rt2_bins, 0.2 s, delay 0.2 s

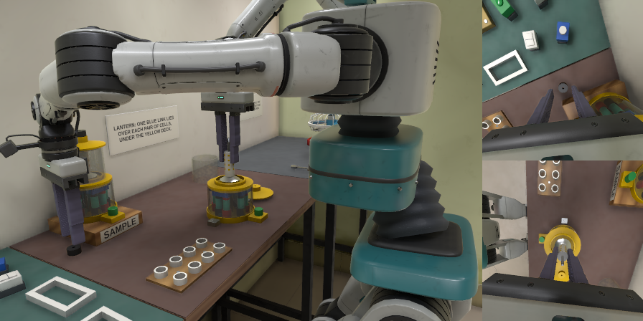R 373 1 154, 0 0 -100, 100 -8 0, 23. L 560 327 45, 0 0 -100, 96 -26 0, 47. Base. Camera -83 740 367, 48 -84 -25, -87 -49 -2

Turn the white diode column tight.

0 127 128 128 128 127 211 187 128 128 128 128 128 128 162 128 128 128
